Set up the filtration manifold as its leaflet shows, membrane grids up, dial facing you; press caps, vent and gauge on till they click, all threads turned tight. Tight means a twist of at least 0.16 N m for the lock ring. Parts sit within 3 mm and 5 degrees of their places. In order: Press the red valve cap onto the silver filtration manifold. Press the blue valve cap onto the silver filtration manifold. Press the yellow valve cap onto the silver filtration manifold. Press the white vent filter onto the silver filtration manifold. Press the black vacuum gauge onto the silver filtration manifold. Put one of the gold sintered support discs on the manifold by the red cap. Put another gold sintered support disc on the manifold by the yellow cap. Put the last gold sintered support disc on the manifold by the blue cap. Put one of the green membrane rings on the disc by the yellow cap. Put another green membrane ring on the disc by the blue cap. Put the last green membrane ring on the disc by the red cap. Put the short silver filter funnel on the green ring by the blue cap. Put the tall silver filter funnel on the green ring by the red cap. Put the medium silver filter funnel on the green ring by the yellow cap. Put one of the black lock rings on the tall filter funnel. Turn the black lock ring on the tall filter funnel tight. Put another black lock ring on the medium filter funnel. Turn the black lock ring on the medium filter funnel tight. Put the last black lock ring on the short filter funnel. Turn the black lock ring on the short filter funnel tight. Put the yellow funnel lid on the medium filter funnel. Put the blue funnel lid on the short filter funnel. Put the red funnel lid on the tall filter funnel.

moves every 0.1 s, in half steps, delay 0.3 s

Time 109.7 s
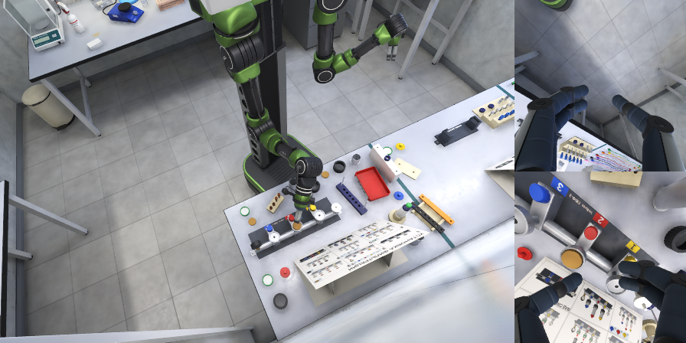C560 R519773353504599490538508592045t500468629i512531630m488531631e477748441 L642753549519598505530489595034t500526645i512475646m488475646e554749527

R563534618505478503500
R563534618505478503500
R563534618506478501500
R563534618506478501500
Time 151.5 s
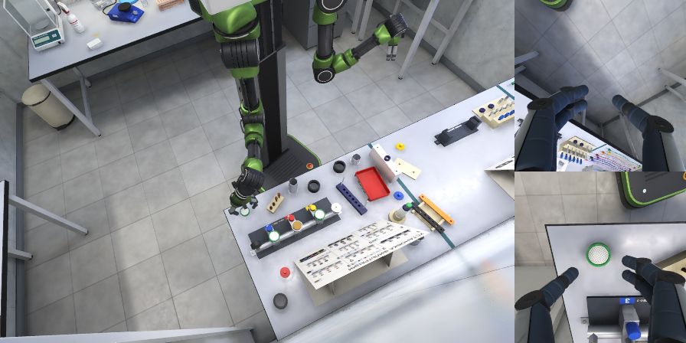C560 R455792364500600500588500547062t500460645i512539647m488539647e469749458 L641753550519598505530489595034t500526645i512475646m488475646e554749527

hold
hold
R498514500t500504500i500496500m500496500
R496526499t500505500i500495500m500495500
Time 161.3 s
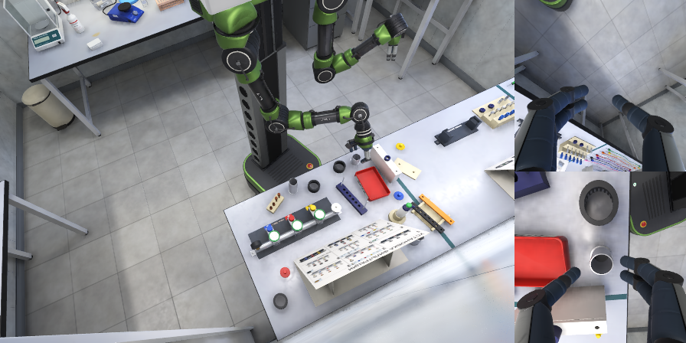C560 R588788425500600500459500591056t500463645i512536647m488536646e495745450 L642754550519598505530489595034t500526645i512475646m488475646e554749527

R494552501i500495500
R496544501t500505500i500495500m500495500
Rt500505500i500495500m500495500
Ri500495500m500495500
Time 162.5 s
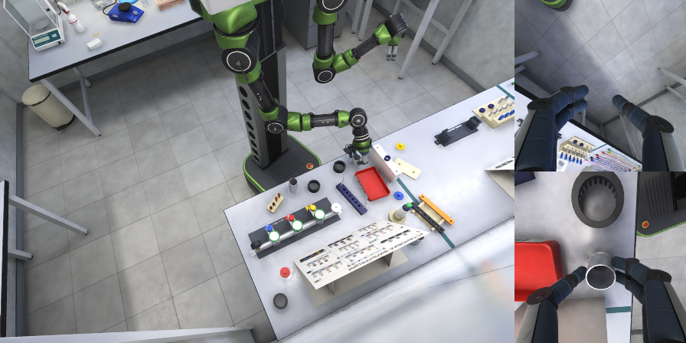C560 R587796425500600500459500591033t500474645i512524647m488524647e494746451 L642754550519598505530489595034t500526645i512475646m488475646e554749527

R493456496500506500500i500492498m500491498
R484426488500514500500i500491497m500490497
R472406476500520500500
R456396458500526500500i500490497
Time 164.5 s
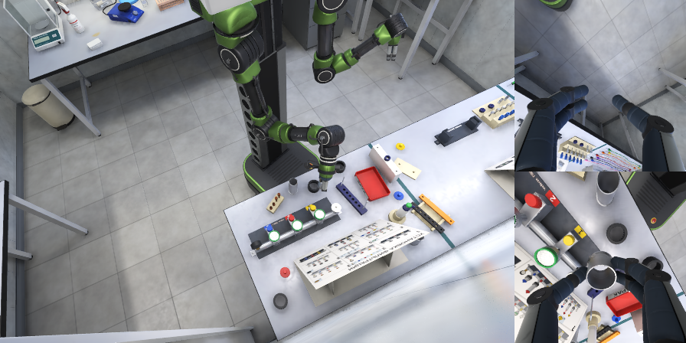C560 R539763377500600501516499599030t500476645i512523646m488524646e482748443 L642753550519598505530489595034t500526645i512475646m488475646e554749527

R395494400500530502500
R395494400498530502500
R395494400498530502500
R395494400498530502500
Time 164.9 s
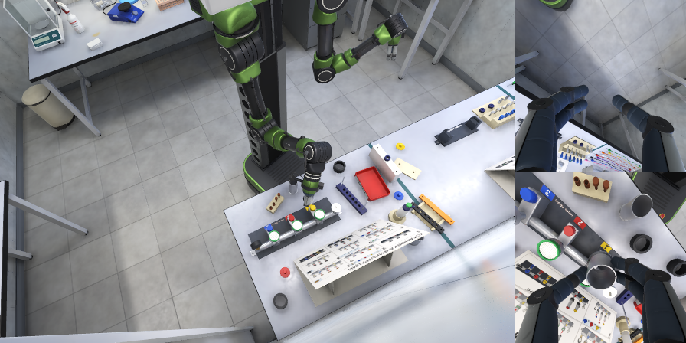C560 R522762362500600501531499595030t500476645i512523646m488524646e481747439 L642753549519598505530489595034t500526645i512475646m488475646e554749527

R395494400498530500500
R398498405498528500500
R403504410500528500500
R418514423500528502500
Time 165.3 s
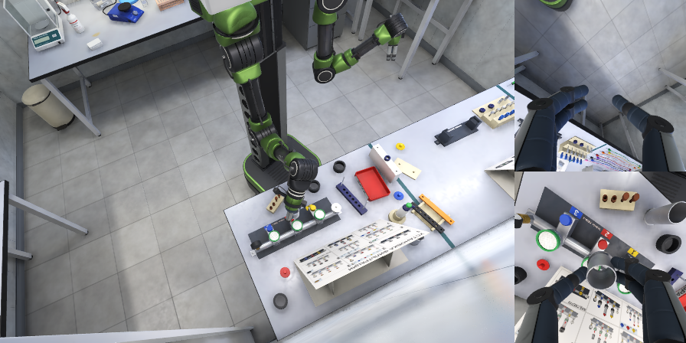C560 R506762346499600501546500589030t500476645i512523646m488524646e480746431 L642753549519598505530489595034t500526645i512475646m488475646e554749527

R435524439500528502500
R457532462498526502500
R474530480498520502500
R487522493
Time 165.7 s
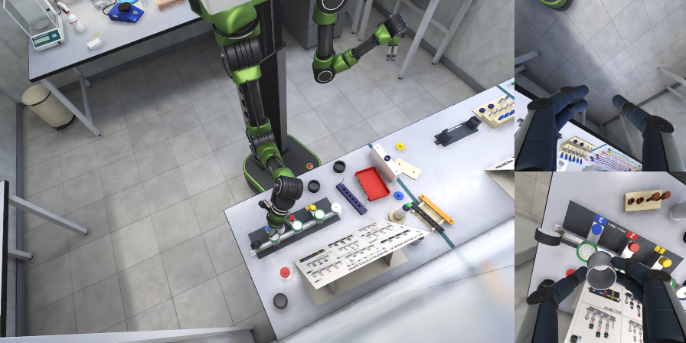C560 R492763332500600501559499581030t500476645i512523646m488524646e479743422 L641753549519598505530489595034t500526645i512475646m488475646e554749527

hold
hold
hold
hold
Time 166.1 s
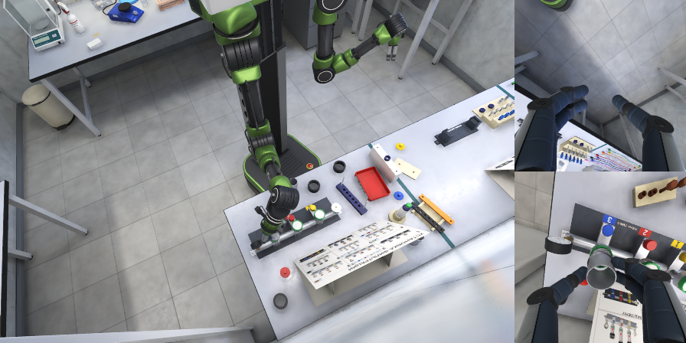C560 R488767328499600500567500574030t500476645i512523646m488524646e478742419 L641753549519598505530489595034t500526645i512475646m488475646e554749527

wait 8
R500498502
R502498502
hold
hold
hold
hold
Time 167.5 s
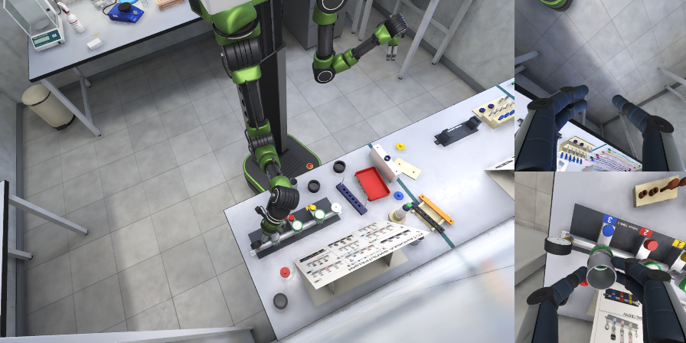C560 R488768328499600500567501574030t500476645i512523646m488524646e478742419 L641753549519598505530489595034t500526645i512475646m488475646e554749527

R497508503501502496500
R497516505501502494500
R496522507
R497520505501500496500
R497516503
R498512502
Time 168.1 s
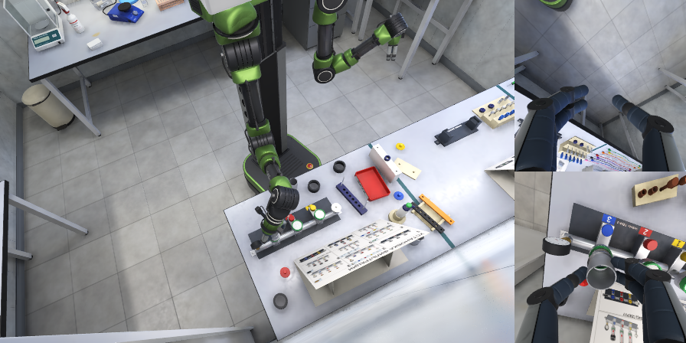C560 R488769329500600500568500573030t500476645i512523646m488524646e478742419 L641753549519598505530489595034t500526645i512475646m488475646e554749527

hold
hold
hold
Rt500508498i500493498m500492498
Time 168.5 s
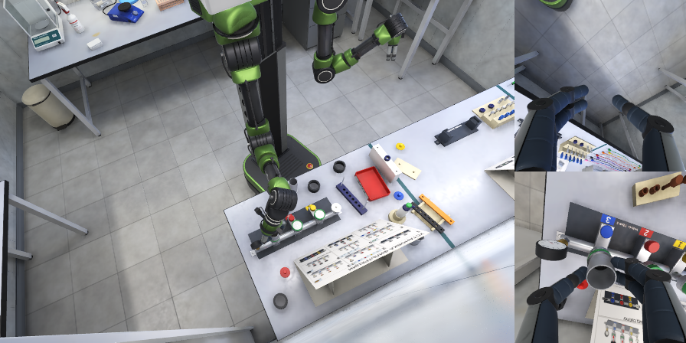C560 R488772329502600501568498573030t500476645i512523646m488524646e477743421 L641753549519598505530489595034t500526645i512475646m488475646e554749527

R500498500t500503499i500497499m500497499
Rt500499500i500501500m500501500
Rt500498500i500502500m500502500
R500498502t500497500i500503500m500503500
Rt500496500i500504500m500504500
Rt500493500i500507500m500507500
Rt500495500
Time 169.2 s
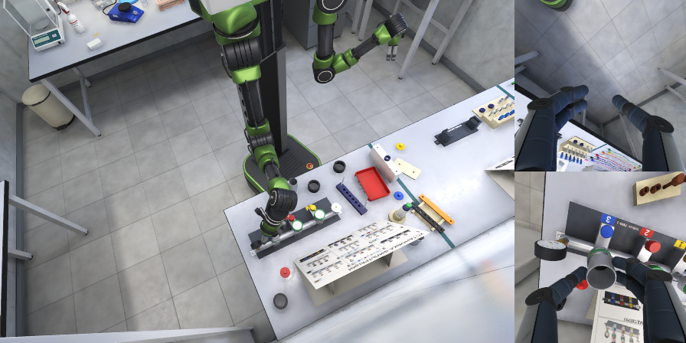C560 R488772329502600501568498573034t500473645i512525647m488525646e477743421 L641753549519598505530489595034t500526645i512475646m488475646e554749527

Rt500497501
R498494502t500496501i500505500m500504500
R498476502t500493501i500508500m500507500
R499456504i500507500
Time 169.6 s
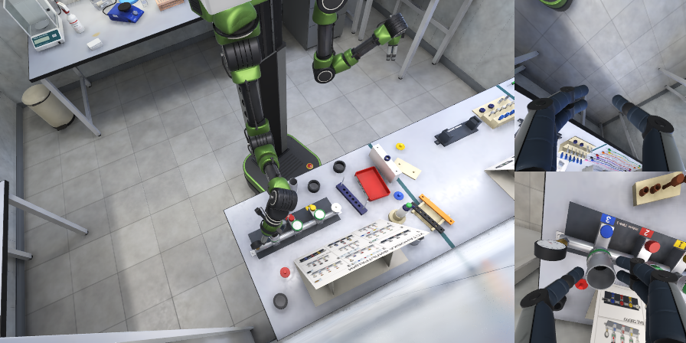C560 R488772329502600501568498573047t500467645i512531647m488531646e477743421 L641753549519598505530489595034t500526645i512475646m488475646e554749527

R503436513500498500500
R510428529500494500500
R522442562500488500500
R533466595500484500500
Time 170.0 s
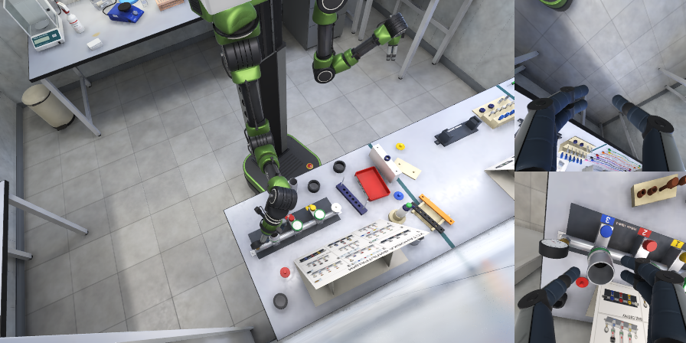C560 R488768329502600501568498573059t500461646i512538647m488537646e478743420 L641753549519598505530489595034t500526645i512475646m488475646e554749527

R544492622500482500500
R547508635500480502500
R550518641500478502500
R550522641500478500500
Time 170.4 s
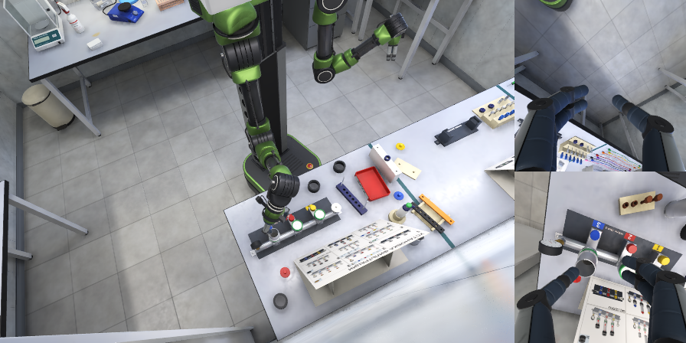C560 R491760338502600500563499577061t500461646i512539647m488539646e478744423 L641753549519598505530489595034t500526645i512475646m488475646e554749527

R550522641502478500500
R548524641502480500500
R546526637502480500500
R544532630500478500500
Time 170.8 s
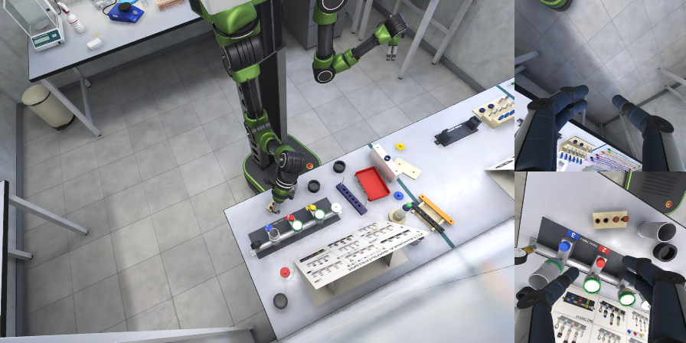C560 R499763360501600500554500584061t500460646i512539647m488539646e475748440 L642753550519598505530489595034t500526645i512475646m488475646e554749527

R536538608500478500500
R529544586500478500500
R517544555502482500500
R509540533502486498500
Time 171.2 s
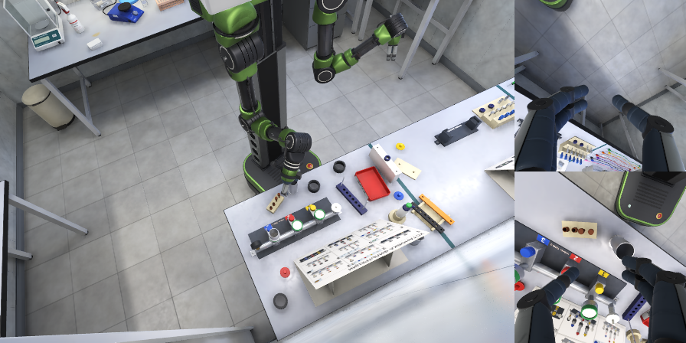C560 R507767381500600500544500590061t500460646i512539647m488539646e467749455 L642753550519598505530489595034t500526645i512475646m488475646e554749527

R503528515
R501516506500496498500
R499506504
hold
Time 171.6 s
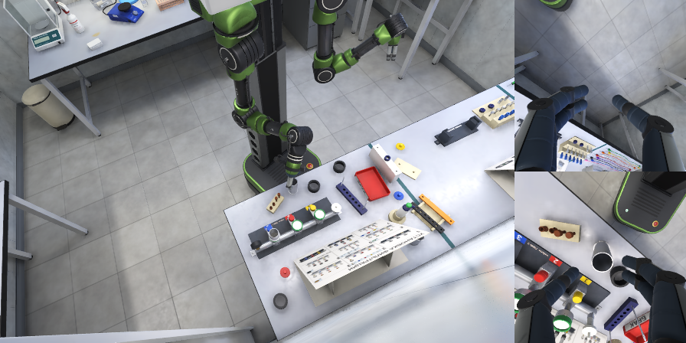C560 R510774389499600500536500593061t500460646i512539647m488539646e460748462 L642753550519598505530489595034t500526645i512475646m488475646e554749527

hold
hold
R498528500t500504500i500496500m500496500
R496556499t500505500i500495500m500495500
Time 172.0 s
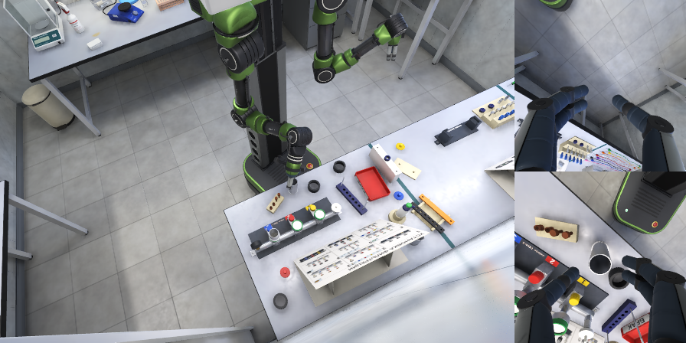C560 R510775390500600500535500594061t500460646i512539647m488539646e458748463 L642753549519598505530489595034t500526645i512475646m488475646e554749527

R496580499t500505500i500495500
R496584499t500505500i500495500m500495500
R498570500t500506500i500495500m500495500
R498552502t500506500i500495500m500495500
R498530502t500506500i500495500m500495500
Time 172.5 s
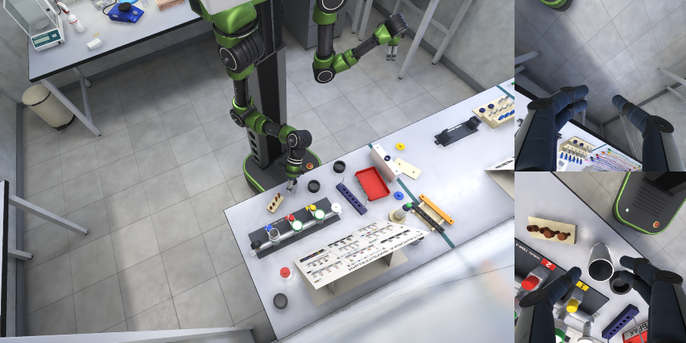C560 R510781390500600500535500594053t500465646i512535647m488535646e457748465 L642753549519598505530489595034t500526645i512475646m488475646e554749527

R498516502t500506500i500495500m500495500
Rt500506500i500495500m500495500
Rt500506500i500495500m500495500
Rt500501499i500495500m500495500
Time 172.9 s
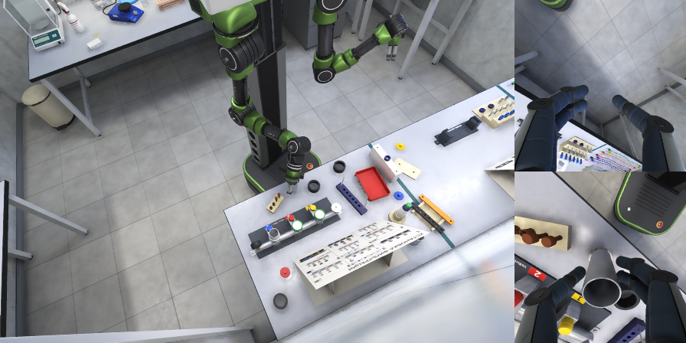C560 R510791390500600500535500594042t500471646i512530647m488530647e456747466 L642753549519598505530489595034t500526645i512475646m488475646e554749527

Rt500502499i500499500m500499500
Rt500507498i500497499m500496499
Rt500512496i500494498m500494498
Rt500514495i500491497m500491497
Rt500513496
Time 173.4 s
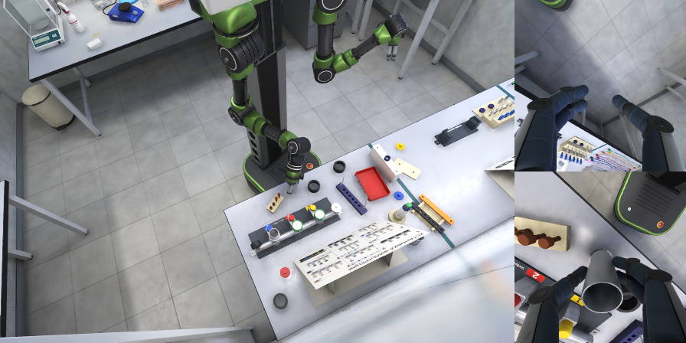C560 R510792390500600500535500594033t500475646i512525647m488525647e455747466 L642753550519598505530489595034t500526645i512475646m488475646e554749527

R498488498m500490497
R499470494500498500500t500511497
R500446480
R501426457500496500500
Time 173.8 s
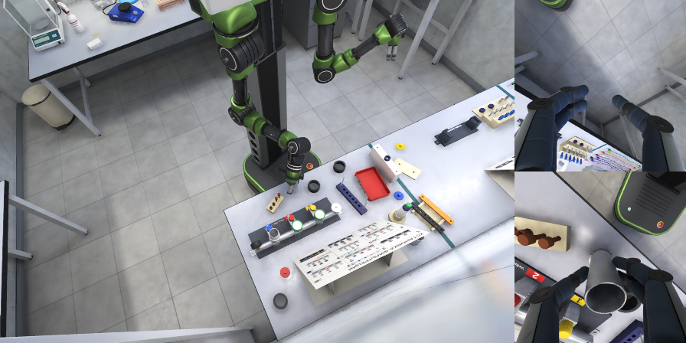C560 R510792390500600500535500594030t500478645i512525646m488526646e455747466 L642753549519598505530489595034t500526645i512475646m488475646e554749527

R501414431500494500500
R502412406500494500500
R501414392500492500500
R503416382500492500500
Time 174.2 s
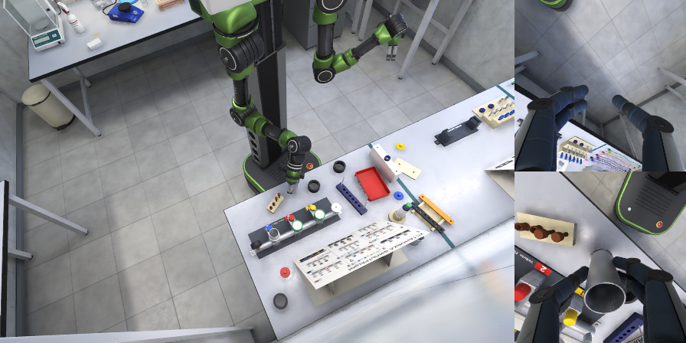C560 R510786387500600500534500594030t500477645i512525646m488525646e458748465 L642753550519598505530489595034t500526645i512475646m488475646e554749527

R501418380500492500500
R502420378498492500500
R502428378498494502500
R501436380498494502500
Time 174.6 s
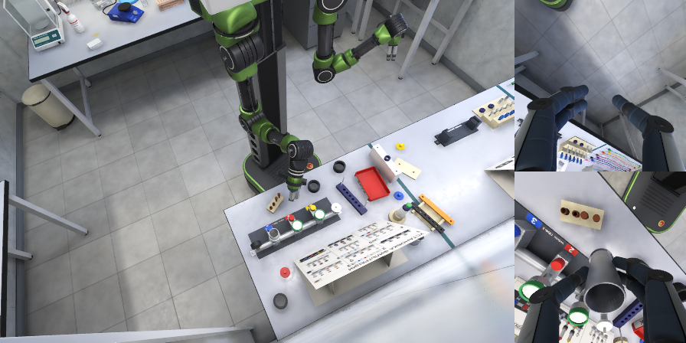C560 R511773372500600501530499595030t500477645i512525646m488525646e469749453 L642753549519598505530489595034t500526645i512475646m488475646e554749527

R501458390500494500500
R502484406500492500500
R500508433
R499522459498494500500
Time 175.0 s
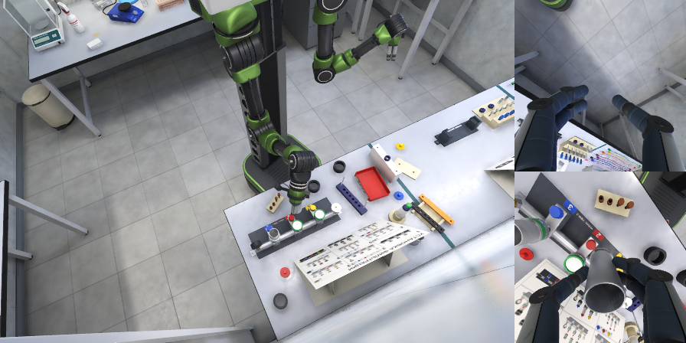C560 R512761353500600501526500596030t500477645i512525646m488525646e479747435 L642753549519598505530489595034t500526645i512475646m488475646e554749527

R498524481
hold
hold
hold
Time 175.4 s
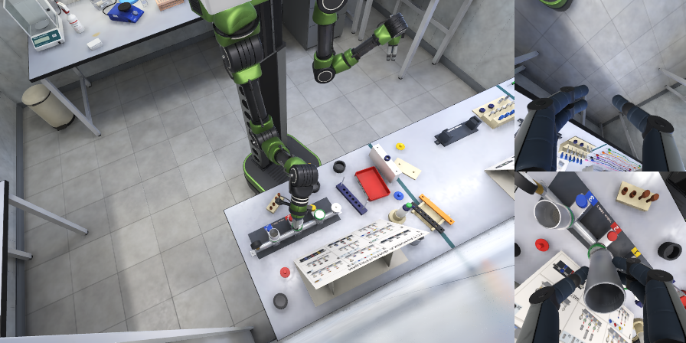C560 R512761340500600501523499597030t500477645i512525646m488525646e482744426 L642753549519598505530489595034t500526645i512475646m488475646e554749527

hold
hold
hold
hold
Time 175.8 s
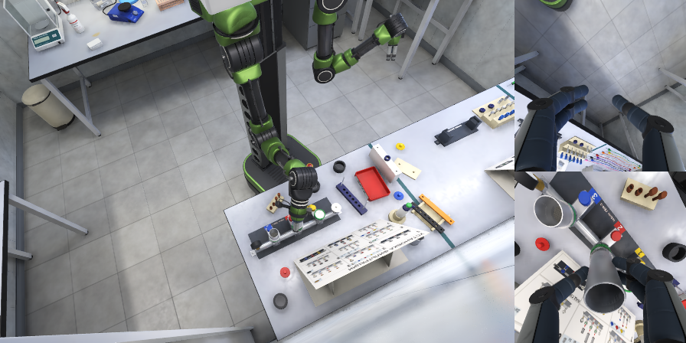C560 R512763339500600500522500598030t500477645i512525646m488525646e482744426 L641753549519598505530489595034t500526645i512475646m488475646e554749527

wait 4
R498508500502500498500
R496518499504500499500
R496522499
R496520499502500498500
R498516502
R498512502
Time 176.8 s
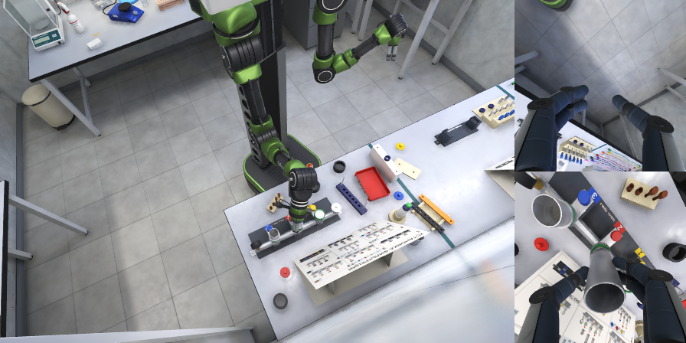C560 R512764339500600501522499598030t500477645i512525646m488525646e481744426 L642753549519598505530489595034t500526645i512475646m488475646e554749527

hold
hold
hold
Rt500508498i500493498m500492498
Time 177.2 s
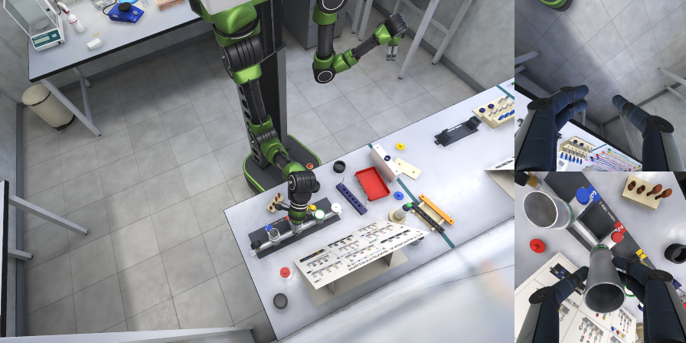C560 R512767339501600502522498597030t500477645i512525646m488525646e481745427 L641753549519598505530489595034t500526645i512475646m488475646e554749527

Rt500503499i500497499m500497499
Rt500499500i500501500m500501500
Rt500498500i500502500m500502500
Rt500497500i500503500m500503500
Rt500496500i500504500m500504500
Rt500492500i500507500m500507500
Ri500504500m500504500
hold
R500494502
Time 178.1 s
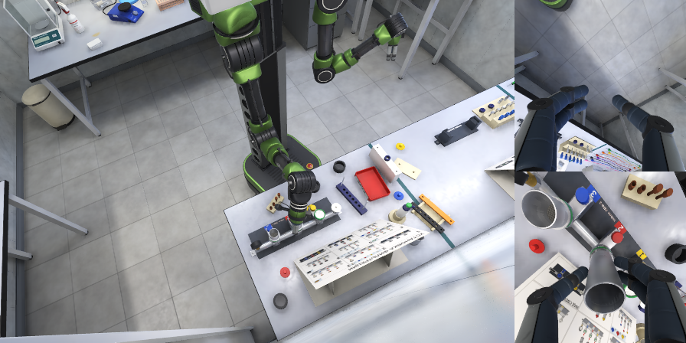C560 R511768339501600502522498597037t500474645i512528646m488529646e481745427 L642753549519598505530489595034t500526645i512475646m488475646e554749527

R500480502t500499500
R500458502
R498432502
R498412500
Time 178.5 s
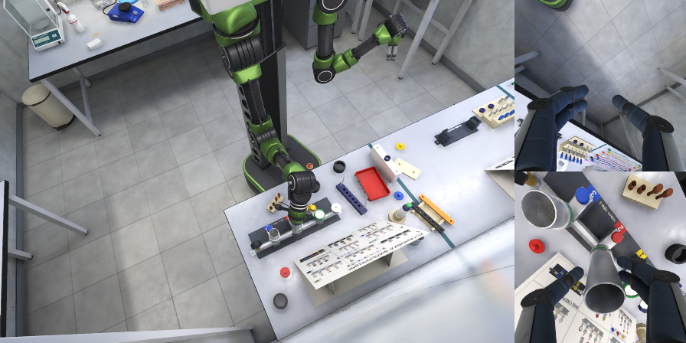C560 R511768339501600502522498597048t500467645i512532646m488532646e481745427 L642753549519598505530489595034t500526645i512475646m488475646e554749527

R503406495
R514412484
R532438464
R549466441498500502500
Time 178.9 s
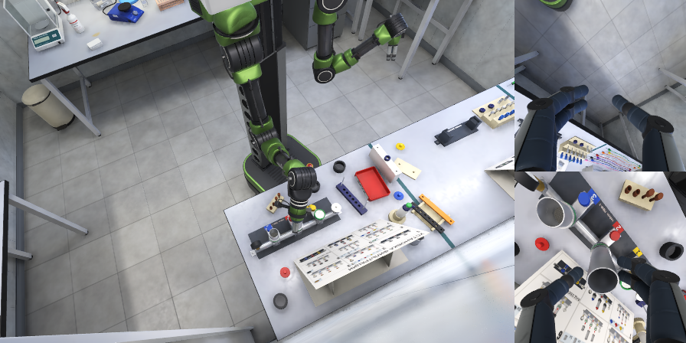C560 R512759339501600502522498597048t500467645i512532646m488532646e482743424 L642753549519598505530489595034t500526645i512475646m488475646e554749527

R563492427498502502500
R568510420
R563516427
R554518438498502500500
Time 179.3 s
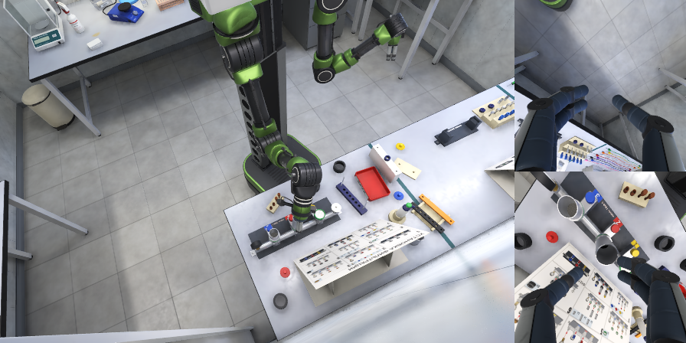C560 R515748334501600502522498597048t500467645i512532646m488532646e487739416 L641753549519598505530489595034t500526645i512475646m488475646e554749527

R538514455
R527510469496502499500
R516506483
hold
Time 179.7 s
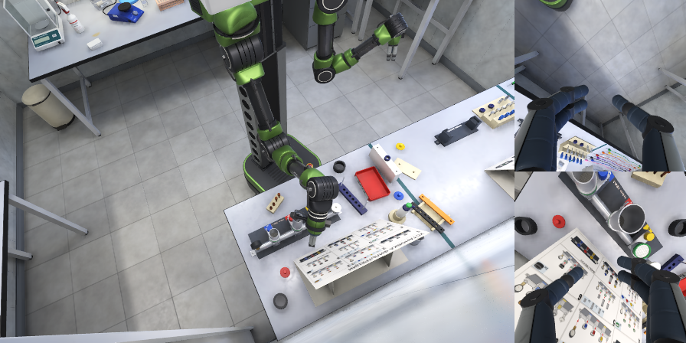C560 R525750323500600502523499597048t500467645i512532646m488532646e493733407 L642753549519598505530489595034t500526645i512475646m488475646e554749527

hold
hold
hold
B501499499
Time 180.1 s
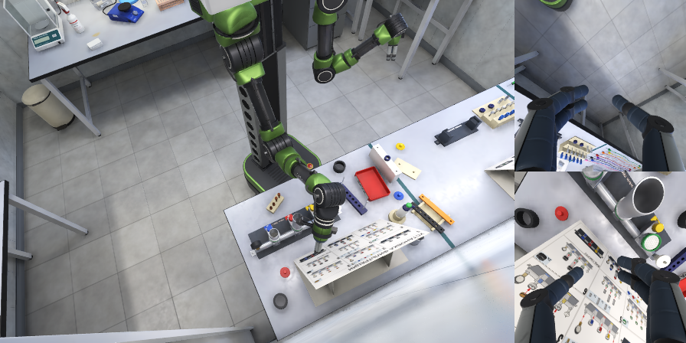C560 R529752318500600500524500597048t500467645i512532646m488532646e495731405 L641753549519598505530489595034t500526645i512475646m488475646e554749527

B507498491
R498498500 B519496476
B532494459
B543491446
B549490438
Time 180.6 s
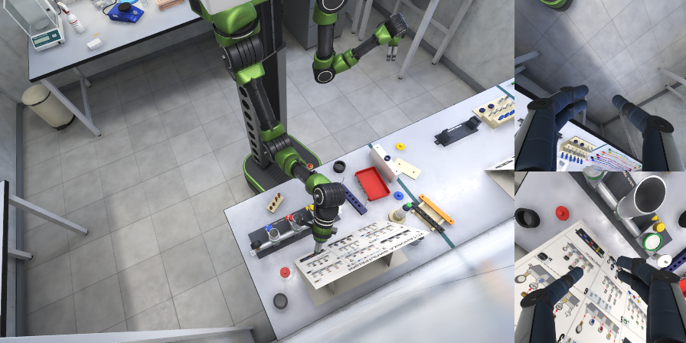C560 R528752318500600500525500597048t500467645i512532646m488532646e495731404 L642753548519598505531489594034t500526645i512475646m488475646e555749526

B550489437
B545490442
B537492452
B525495466
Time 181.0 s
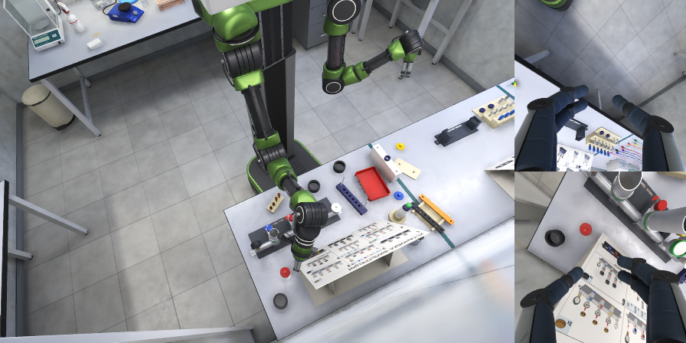C560 R510752301500600500538500592048t500467645i512532646m488532646e488731391 L655754513520598502544489589034t500526645i512475646m488475646e565749503

B511497484
hold
hold
hold
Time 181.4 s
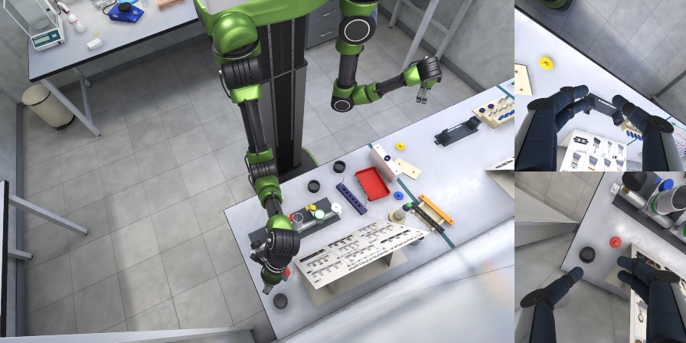C560 R488752285500600500551500586048t500467645i512532646m488532646e480731379 L662753475520598500556489582034t500526645i512475646m488475646e571749479

hold
hold
hold
hold
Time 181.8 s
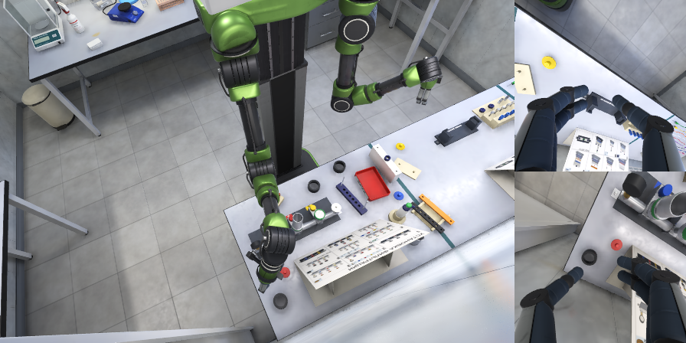C560 R486751287500600500551500586048t500467645i512532646m488532646e479731379 L661753475520598499557489582034t500526645i512475646m488475646e571749478

hold
hold
hold
hold
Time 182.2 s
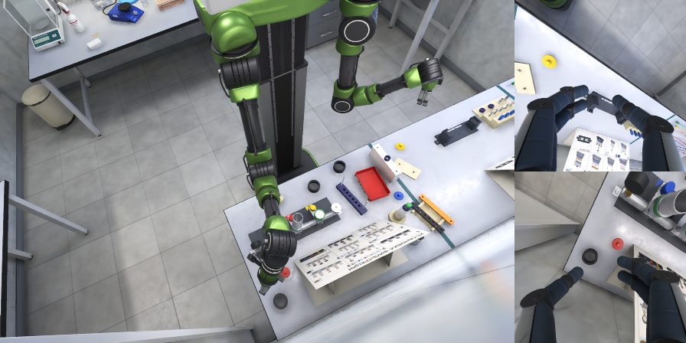C560 R487752285500600500551500586048t500467645i512532646m488532646e479731378 L662753474520598499557489582034t500526645i512475646m488475646e571749478

hold
hold
L495498485500506500500t500508500i500492500m500492500
L490496461500514502500t500514500i500486500m500486500
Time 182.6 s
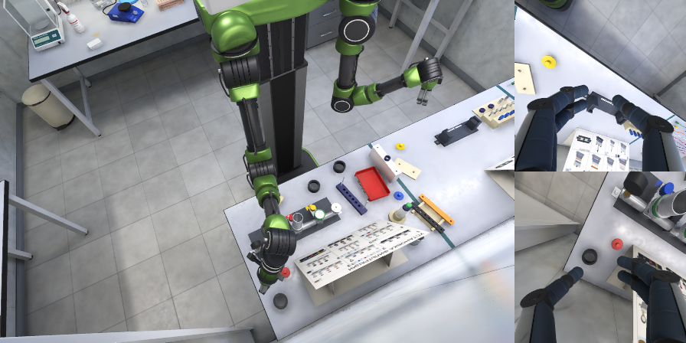C560 R487752286500600500551500586048t500467645i512532646m488532646e479731379 L662753474520598499557489582034t500526645i512475646m488475646e571749478

L484494429500526502500
L480492404499534504500
L474490384501538504500
L472488371501542504500
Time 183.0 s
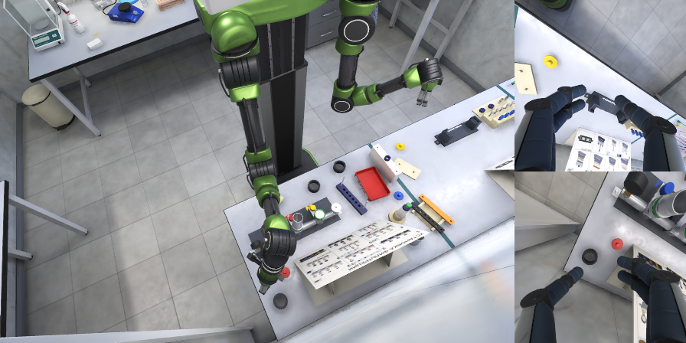C560 R487752286500600500551500586048t500467645i512532646m488532646e479731379 L661753472520598499559489580046t500532646i512469646m488469646e571749478

L469488367501542504500
L470488365499544504500
L470488363499542506500
L470488363501542506500
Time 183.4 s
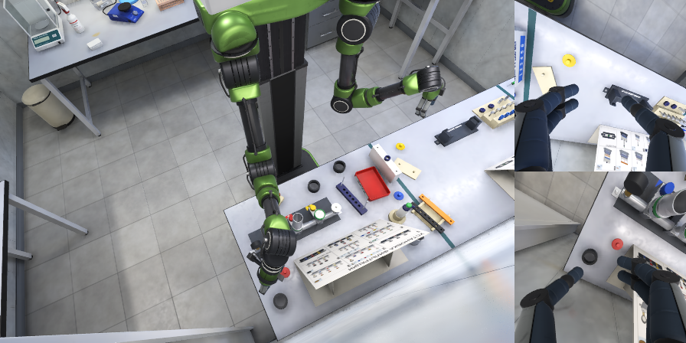C560 R487752286500600500551500586048t500467645i512532646m488532646e479731379 L658752456517598496573490568061t500540645i512461646m488461646e572749477

L470488361501542504500
L470488363501544504500
L470488363501544504500
L470490363501544504500
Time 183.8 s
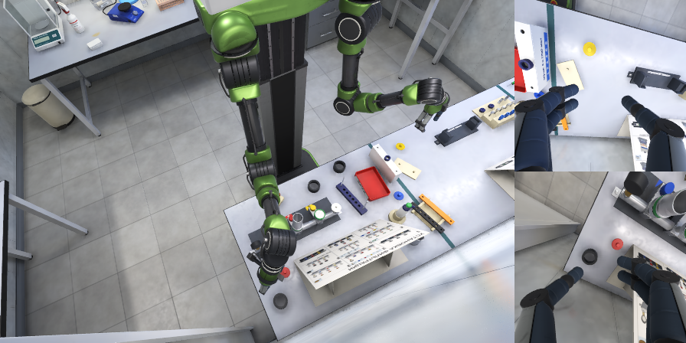C560 R487752286500600500551500586048t500467645i512532646m488532646e479731379 L653750434514599494586491550062t500540645i512461646m488461646e577749473

L470490363501542504500
L468492362501542504500
L468494360501542504500
L470496361502542502500
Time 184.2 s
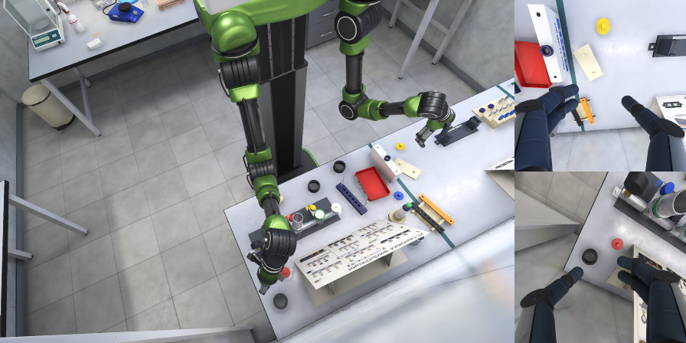C560 R487752286500600500551500586048t500467645i512532646m488532646e479731379 L649749413510599493596493528062t500540645i512461646m488461646e581747464

L470500361502544502500
L470504363502544502500
L470508363502544502500
L470512365503542503500
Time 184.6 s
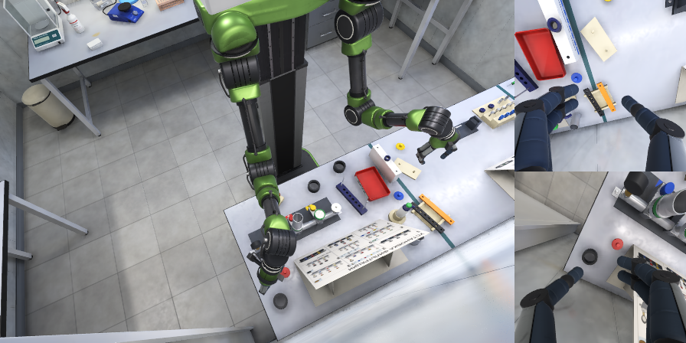C560 R487752286500600500551500586048t500467645i512532646m488532646e479731379 L644748391506600492600494506062t500540645i512461646m488461646e585744453

L470520365503542503500
L472526365504542501500
L471536367502542500500
L472546371502542500500
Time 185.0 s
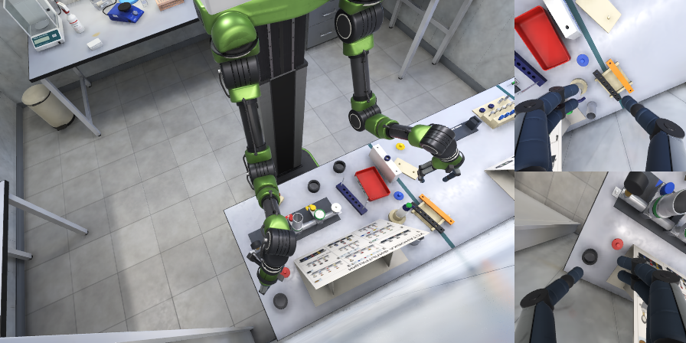C560 R487752286500600500551500586048t500467645i512532646m488532646e479731379 L639749369503600494598496482062t500540645i512461646m488461646e587739442

L475562380502542500500
L476578391502542500500
L481592408502544500500
L485598427502544500500
